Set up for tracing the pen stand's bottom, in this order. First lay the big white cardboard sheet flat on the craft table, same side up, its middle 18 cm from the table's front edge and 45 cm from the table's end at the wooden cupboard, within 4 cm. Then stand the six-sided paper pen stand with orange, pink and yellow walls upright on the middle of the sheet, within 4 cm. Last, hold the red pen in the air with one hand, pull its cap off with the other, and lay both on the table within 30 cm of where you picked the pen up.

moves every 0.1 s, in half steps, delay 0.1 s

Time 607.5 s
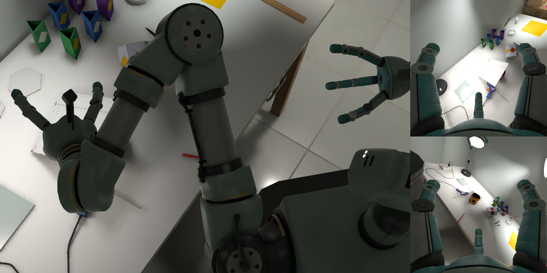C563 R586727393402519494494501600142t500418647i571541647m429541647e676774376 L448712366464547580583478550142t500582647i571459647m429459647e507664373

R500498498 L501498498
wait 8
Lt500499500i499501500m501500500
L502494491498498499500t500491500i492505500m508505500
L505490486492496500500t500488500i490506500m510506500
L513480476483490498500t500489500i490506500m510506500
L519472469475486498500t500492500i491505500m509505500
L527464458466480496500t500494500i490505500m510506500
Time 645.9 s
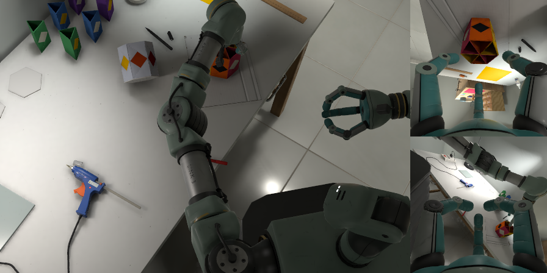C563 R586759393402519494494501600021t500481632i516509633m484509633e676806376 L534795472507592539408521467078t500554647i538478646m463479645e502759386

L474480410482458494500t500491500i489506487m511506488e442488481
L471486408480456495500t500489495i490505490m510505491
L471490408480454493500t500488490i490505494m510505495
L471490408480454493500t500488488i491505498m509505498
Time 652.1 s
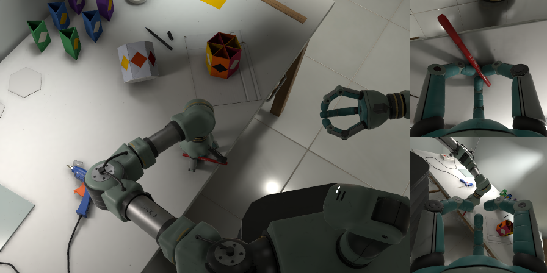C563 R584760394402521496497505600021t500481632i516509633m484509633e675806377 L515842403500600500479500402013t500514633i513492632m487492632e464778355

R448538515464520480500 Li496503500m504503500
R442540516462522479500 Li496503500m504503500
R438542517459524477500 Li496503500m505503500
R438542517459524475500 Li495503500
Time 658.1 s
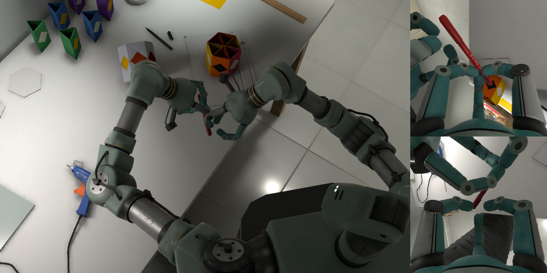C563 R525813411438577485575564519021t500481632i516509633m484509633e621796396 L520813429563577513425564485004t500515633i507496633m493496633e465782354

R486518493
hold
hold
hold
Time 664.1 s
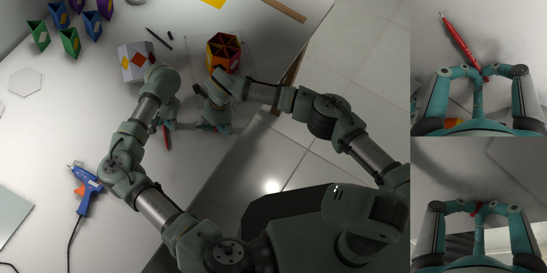C563 R530841427500600500597500524004t500487631i505506631m493506630e594772398 L491841430500600501402500480002t500513632i505495632m495495633e471780362

Rt500509494i491493491m505490494 Lt500484488i481513479m519513479
Rt500500499i499500500m501500500 Lt500493494i493506490m508506489
Rt500498500i501501500m499501500 Lt500505500i508497498m492497498
Rt500497500i503501500m498501500 Lt500509501i514494500m486494500
Rt500497500i503502500m497502500 Lt500510503
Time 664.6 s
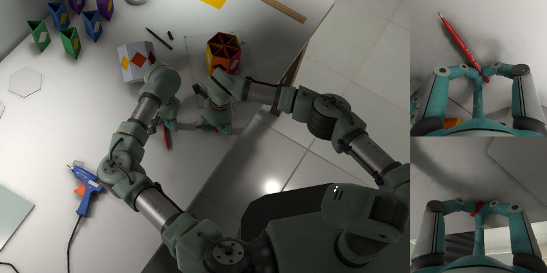C563 R530841427500600500597500524008t500484632i507508631m492507631e594772398 L491841430500600501402500480011t500517632i510493630m490493630e471780362

Rt500493500i509504500m492504500 Lt500506501
Rt500493501i510504501m491504501 Li504498501
Rt500497501i509502501m492503501 Lt500499499
hold
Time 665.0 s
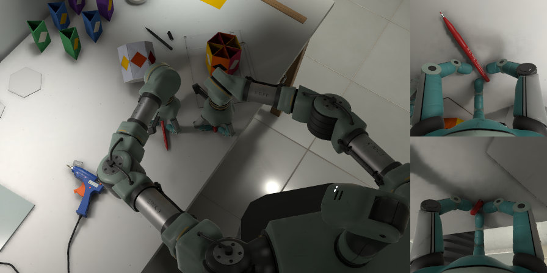C563 R530841427500600500597500524025t500477632i516511632m484511631e594772398 L491841430500600500402500480028t500523633i519489632m481489632e471780362

Ri503500501m497500501
R501494498 L501494498
R501488498 L501488498
R503478497 L501478498
R505464497502500501500 L501464498
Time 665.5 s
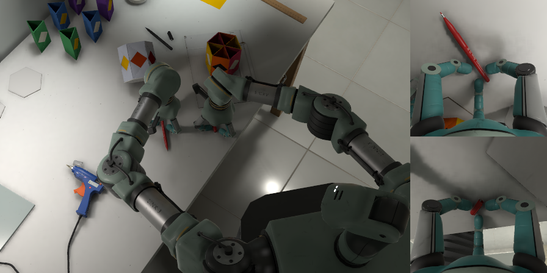C563 R530841427500600500597500524027t500478632i518511633m481511632e594771399 L491841430500600501402500480028t500522632i519489632m481489633e471779362

R511448495505500505500 L499450494505500503500
R517434494510500508500 L493432489512500505500
R529420491516500515500 L486418483520500507500
R538410488522500521500 L476408477528500512500
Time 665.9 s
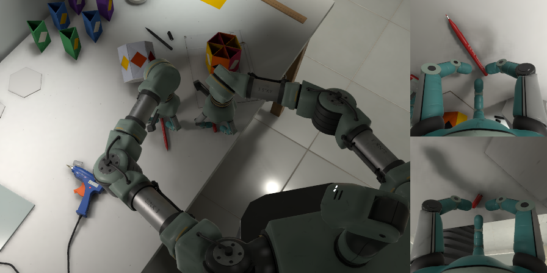C563 R531834426498600503597501524027t500478632i518511633m481511632e601768403 L491833429498600504402499480028t500522632i519489632m481489633e467775360

R547402489527500526500 L470402470534500514500
R550398488530500530500e615460540 L466398469539500515500
R550402488530500530500e607462531 L465402467539500515500
R548410486529500528500e592468523 L468410471536500514500
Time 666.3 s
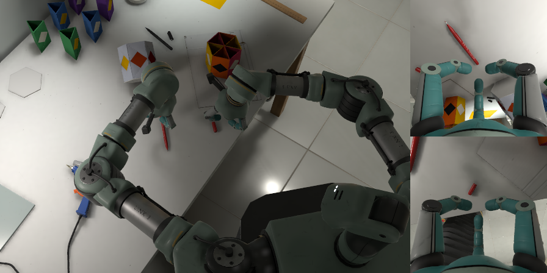C563 R537819425485597518596511525027t500478632i519511633m481511632e619762409 L485819426491597522402496480028t500522632i519489632m481489633e456770350

R540426486524500523500e574476515 L473424476530500513500
R531442490518500516500e552476510 L481442482523500509500
R521462493511500510500e532478506 L489460488516500506500
hold
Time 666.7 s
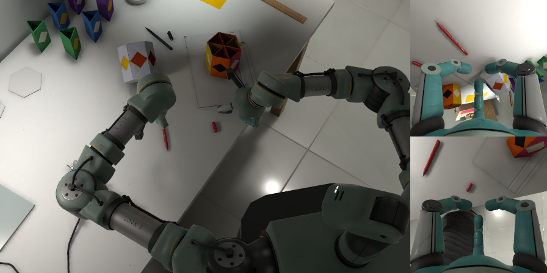C563 R543808424473591531594518527027t500478632i519511633m481511632e629758411 L481808423486592537402493479028t500522632i519489632m481489633e451766343

hold
hold
L501496498
hold
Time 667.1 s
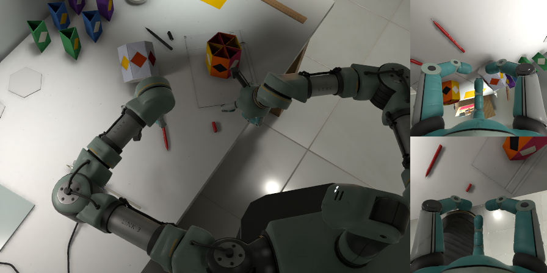C563 R543806424472591532594519527027t500478632i519511633m481511632e630757411 L480806423485591539403493479028t500522632i519489632m481489633e451766342

hold
hold
hold
hold
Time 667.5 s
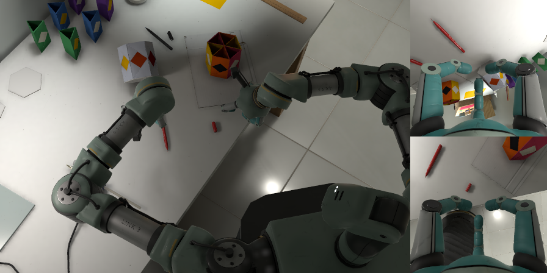C563 R543806424472591532594519527027t500478632i519511633m481511632e630757411 L480806423485591539403493479028t500522632i519489632m481489633e451766342

hold
hold
hold
hold
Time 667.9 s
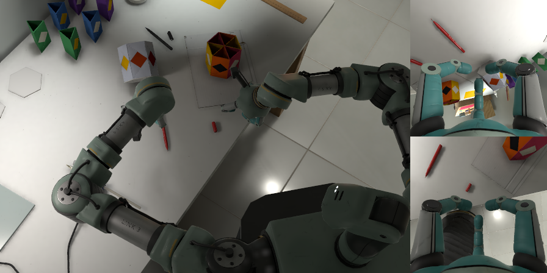C563 R543806424472591532594519527027t500478632i519511633m481511632e629757411 L480806423485591539403493479028t500522632i519489632m481489633e451766342

done
